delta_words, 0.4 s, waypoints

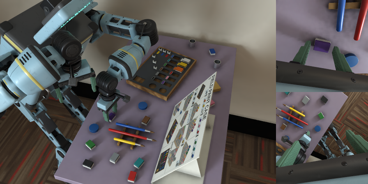R -219 735 716, 0 100 0, -90 0 -44, 110. L -133 1029 866, 1 100 1, -52 1 -85, 53. Base. Camera 1060, -1 71 70, 100 1 0

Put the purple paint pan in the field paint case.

R right 0 L left 1 down 9 tipaway 0 close 40 B500500500
